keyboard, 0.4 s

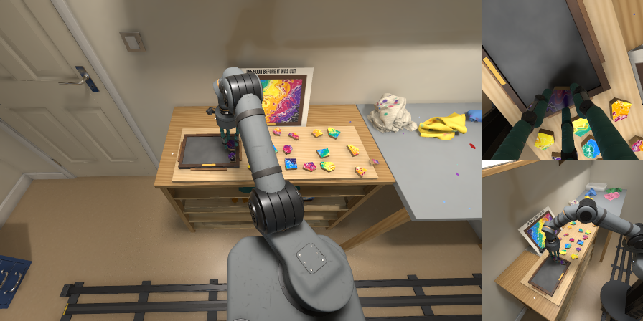R -52 737 625, 1 100 0, -28 1 96, 42. Base. Camera 814, 0 82 58, 100 0 0

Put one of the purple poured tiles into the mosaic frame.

> d3 f8 w2 k1 l2 x6
